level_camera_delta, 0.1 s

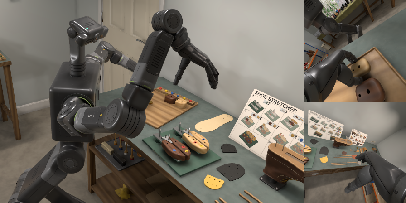R 159 443 971, 0 100 0, 100 0 5, 96, tips 15 -12 123, 21 106 124, 4 106 125, -13 107 122, -28 104 102. L -60 998 1758, -3 100 -3, 65 4 76, 55, tips 15 -12 125, 24 -82 125, 7 -82 125, -10 -40 66, -21 -39 60. Base. Camera 1022, 3 47 88, 100 -6 0

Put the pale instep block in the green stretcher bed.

R500500500t500500500 L501500501500500500504t500502500i500498500m500498500r500500501l501500499 B500500500
